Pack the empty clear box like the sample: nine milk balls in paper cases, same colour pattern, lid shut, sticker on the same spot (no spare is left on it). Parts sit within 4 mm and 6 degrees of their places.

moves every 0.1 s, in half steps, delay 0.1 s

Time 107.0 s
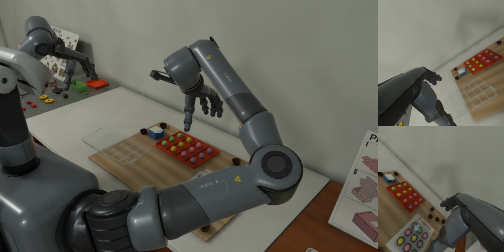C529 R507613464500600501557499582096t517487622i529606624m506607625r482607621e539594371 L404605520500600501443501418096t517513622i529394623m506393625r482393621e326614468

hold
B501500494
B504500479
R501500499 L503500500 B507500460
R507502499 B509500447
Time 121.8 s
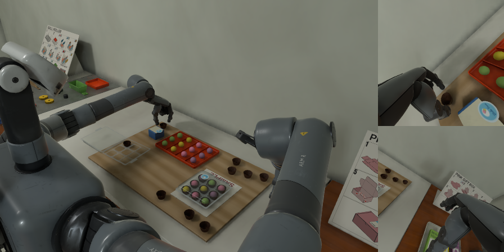C529 R559627398500600500580500559096t517487622i529606623m506607625r482607621e512582298 L469676577500600500423500436027t516484624i526423626m506456574r487460567e391637495

L500510500
hold
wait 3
L497500500
hold
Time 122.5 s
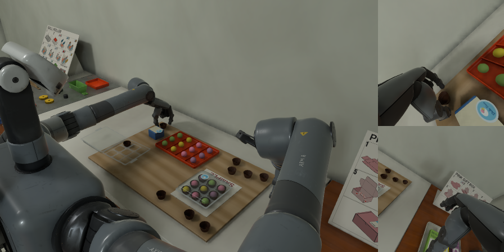C529 R559627398500600500580500559096t517487622i529606623m506607625r482607621e512582298 L469678577500600500423500437029t516484624i526423626m506456574r487460567e391638495

hold
hold
L499500501t500493500i499507500
hold
Lt500493500i499507500
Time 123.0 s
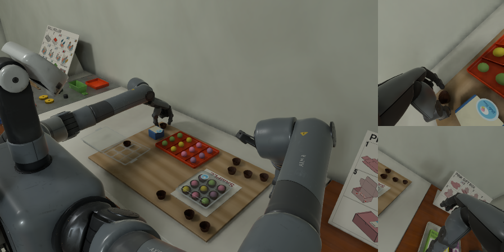C529 R559627398500600500580500559096t517487622i529606623m506607625r482607621e512582298 L469678577500600500423500436022t516480624i526428626m506456574r487460567e391638495

Lt500495500i499508500
Lt500495500i499508500
Lt501499500i500504499
Lt501497499i500504498m500500499r500500499
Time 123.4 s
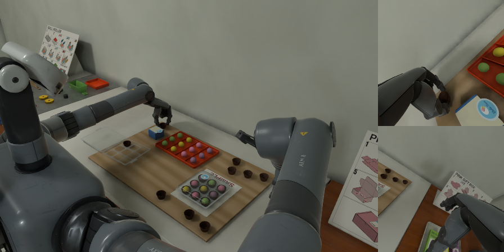C529 R559626398500600500580500559096t517487622i529606623m506607625r482607621e512582298 L469678577500600500423500437016t516477624i525433626m506456574r487460567e391638495

Lm500500498r500500498
L499492499m500500497
L497478494r500499498
L493460487500502500500
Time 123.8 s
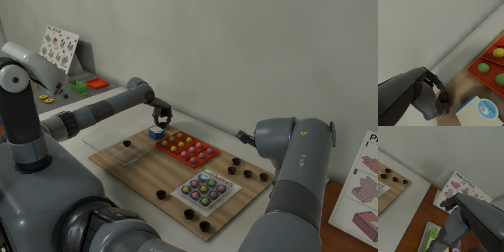C529 R559627398500600500580500559096t517487622i529606623m506607625r482607621e512582298 L468675577500600500423500437016t517477624i525433625m506456572r487460565e390637495

L485448476500508500500
L475452457500512500500
L464466438499514499500
L454482425499518499500e408496481
